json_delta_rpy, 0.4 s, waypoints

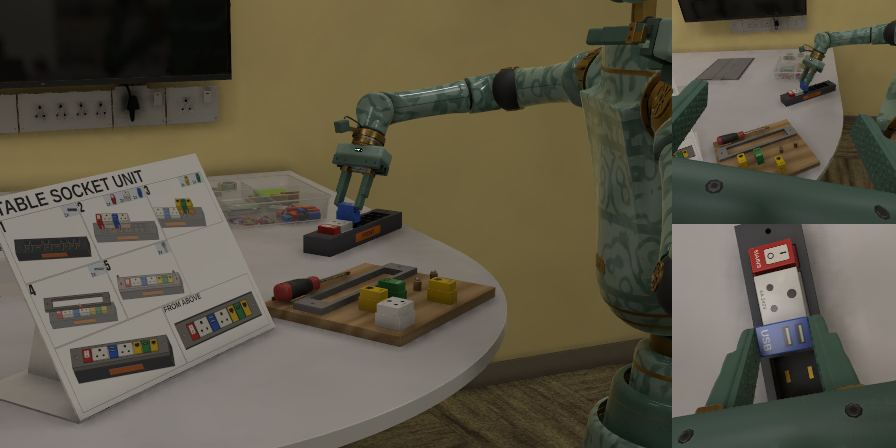R 575 -406 85, 28 45 -85, 84 -54 0, 38. L 220 306 445, 53 -85 -7, -82 -48 -30, 110. Base. Camera 607 1715 545, 0 -97 -23, -100 0 0

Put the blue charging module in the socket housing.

{"right": {"position": {"x": -0.2, "y": 0.1, "z": -8.9}, "grip": 0.00}, "left": {"position": {"x": 0.0, "y": 0.1, "z": -0.1}}, "base": {"forward": 0.2, "left": 0.0, "turn_left": 0.0}}
